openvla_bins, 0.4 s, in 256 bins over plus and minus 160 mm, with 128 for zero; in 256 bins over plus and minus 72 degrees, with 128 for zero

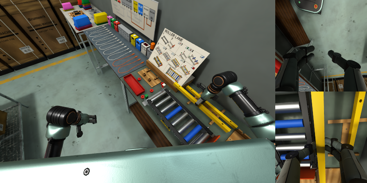R 406 76 671, -2 57 82, 82 -46 33, 15, tips 0 -18 145, 12 14 146, -12 14 146. L -292 181 602, -2 38 93, -97 21 -11, 36, tips 0 27 145, 12 -26 146, -12 -26 147. Base. Camera 731, 0 -56 -83

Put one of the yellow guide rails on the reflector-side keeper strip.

110 127 138 128 128 128 1 128 128 128 128 128 128 128 128 128 128 128 128 128 128 128 73 128 128 128 128 128 128 128 128 128 128 128 128
